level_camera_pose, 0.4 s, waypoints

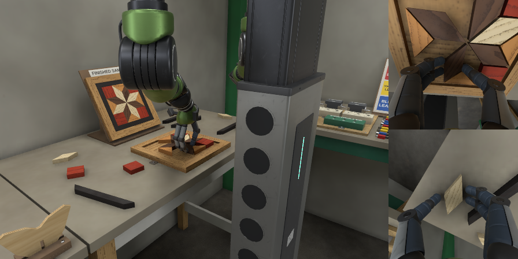R 265 404 1202, 0 100 1, -99 0 -12, 46, tips 0 -32 146, 12 31 147, -12 31 147. L -26 391 925, 0 100 0, 62 0 79, 31, tips 0 24 145, 12 -24 146, -12 -24 146. Base. Camera 426, 0 34 94, 100 1 0
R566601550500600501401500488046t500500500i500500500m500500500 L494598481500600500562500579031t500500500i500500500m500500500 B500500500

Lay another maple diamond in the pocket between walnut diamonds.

R566601550500600500401500488016t500513500i500487500m500487500 L494598481500600500562500579032t500502500i500499500m500498500
